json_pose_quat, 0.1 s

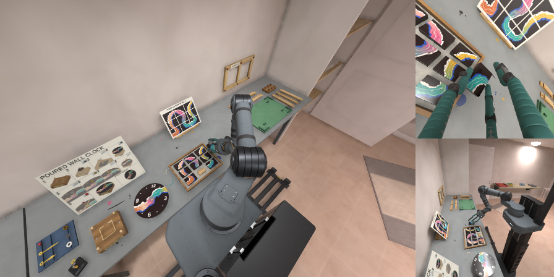R 443 -305 101, 72 -8 -69, 69 -9 72, 60. Base. Head -41 52. Camera -3 119 949, 47 -41 -78, -65 -76 0
{"arm": {"position": [0.443, -0.305, 0.101], "rotation": [0.291, 0.691, 0.608, 0.263], "gripper": 0.060}, "base": [0.000, 0.000, 0.000], "head": [-0.714, 0.901]}

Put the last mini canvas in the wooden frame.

{"arm": {"position": [0.442, -0.283, 0.100], "rotation": [0.257, 0.611, 0.688, 0.296], "gripper": 0.057}, "head": [-0.711, 0.901]}
